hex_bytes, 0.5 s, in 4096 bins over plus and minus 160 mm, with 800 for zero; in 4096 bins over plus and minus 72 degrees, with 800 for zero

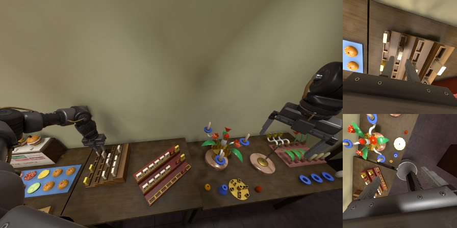R 372 307 239, 0 100 0, 65 0 -76, 110. L -462 643 439, -1 100 0, 99 1 14, 31. Camera 773, 0 62 78, 100 0 0

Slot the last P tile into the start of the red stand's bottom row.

80080080080080080000080D809A807F27FD7F1B77
